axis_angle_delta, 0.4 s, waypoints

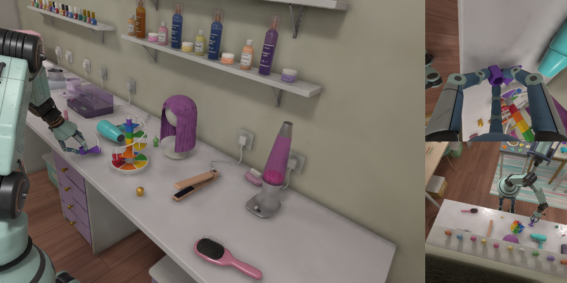R 393 302 43, 45 -21 -87, 79 -36 50, 26, tips 0 -21 146, 19 11 146, -18 11 146. Base. Camera -224 -682 693, 78 43 -46, 53 -84 12

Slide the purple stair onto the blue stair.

position: 4.0 -3.7 11.7; rotation: -0.04 -0.16 0.99 25.8; gripper: 1.2; thumb: 0.0 0.7 -0.3; index: -0.9 -0.5 -0.4; middle: 1.0 -0.5 -0.4
base: 0.0 0.0 0.0
